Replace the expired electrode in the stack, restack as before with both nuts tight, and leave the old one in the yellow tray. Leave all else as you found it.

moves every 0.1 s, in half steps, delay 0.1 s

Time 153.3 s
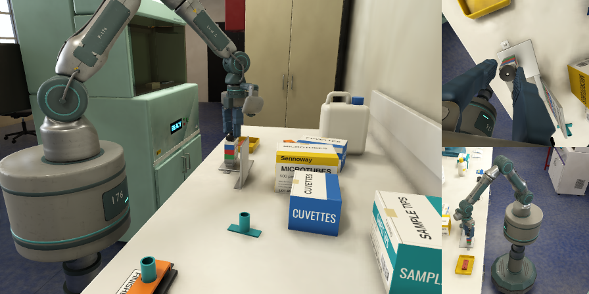C517 R512571518500600500563500422035e444445492

R509496507500396500500
R505496515499378498500
R502498516499374498500
R498498518500374500500
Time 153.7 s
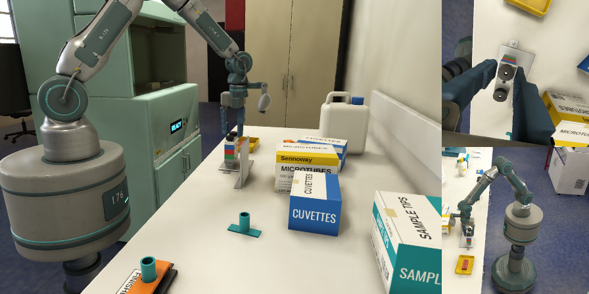C517 R514571521500600500600500494035e445447493

R493498517500372500500
R490496514500372500500
R485496512500372500500
R482496510500374500500
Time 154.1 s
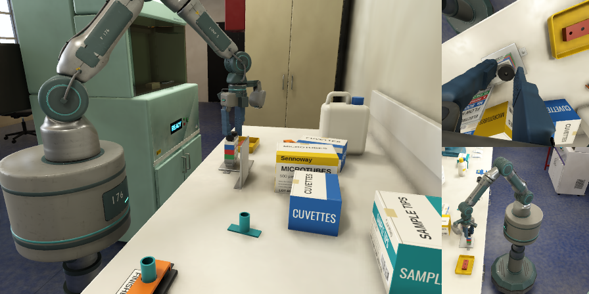C517 R513571523500600500576500565035e445447494

R480498509500374500500
R480496503500374500500
R478498497500372500500
R478496493500372500500
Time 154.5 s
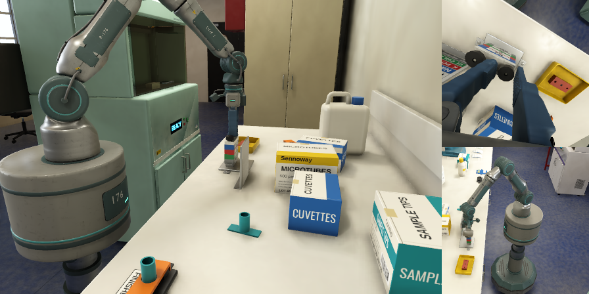C517 R510570525500600500499500600035e443446495

R480498490500372500500
R483496487500374500500
R486498484498374501500
R490498482498374501500
